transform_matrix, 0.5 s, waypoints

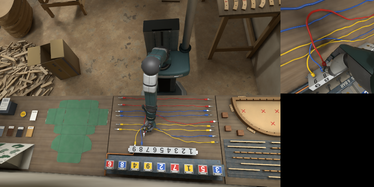R 534 -126 81, 61 -63 -48, 11 67 -74, 1, tips 12 36 123, 16 59 125, 6 45 62. Base. Camera 755 30 1388, -37 -14 -92, -5 99 -14
matrix: -0.788 0.108 0.606 0.534 -0.395 0.667 -0.632 -0.126 -0.473 -0.737 -0.483 0.081; gripper: 0.001; thumb: 0.012 0.036 0.123; index: 0.016 0.059 0.125; middle: 0.006 0.045 0.062
base: 0.000 0.000 0.000

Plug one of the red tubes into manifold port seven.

matrix: -0.740 -0.003 0.672 0.571 -0.514 0.647 -0.563 -0.097 -0.433 -0.763 -0.480 0.041; gripper: 0.000; thumb: 0.015 0.050 0.118; index: 0.018 0.045 0.120; middle: 0.006 0.045 0.063
